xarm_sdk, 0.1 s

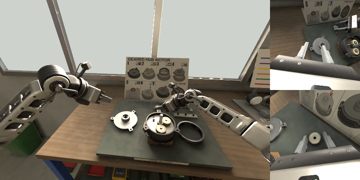R 637 -84 36, 42 61 -67, 82 -57 0, 52. L 496 177 175, 63 -33 -70, -47 -88 0, 44. Base. Camera 130 9 441, 86 8 -51, 10 -100 0
right.set_servo_cartesian([636.8, -84.3, 36.4, 180.0, -48.0, 55.3])
right.set_gripper_position(401)
left.set_servo_cartesian([496.1, 177.3, 175.3, 179.8, -45.3, -27.7])
left.set_gripper_position(338)
base.move(0.0, 0.0, 0.0)

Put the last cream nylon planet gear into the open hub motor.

right.set_servo_cartesian([636.7, -84.2, 36.5, 180.0, -48.0, 54.8])
right.set_gripper_position(200)
base.move(-0.2, 0.0, 0.0)
